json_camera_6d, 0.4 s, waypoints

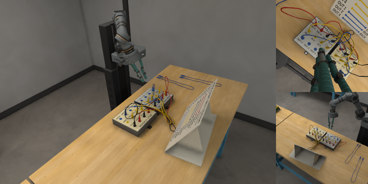R 33 -89 1252, 42 80 43, 69 2 -72, 24. Base. Camera 832, -5 -83 -56
{"arm": {"position": [0.033, -0.089, 1.252], "rotation": [0.587, -0.601, 0.542, 0.691, 0.024, -0.722], "gripper": 0.024}, "base": [0.000, 0.000, 0.000]}

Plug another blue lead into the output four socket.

{"arm": {"position": [0.114, -0.165, 1.354], "rotation": [0.586, -0.640, 0.496, 0.762, 0.229, -0.605], "gripper": 0.024}, "base": [0.000, 0.000, 0.000]}
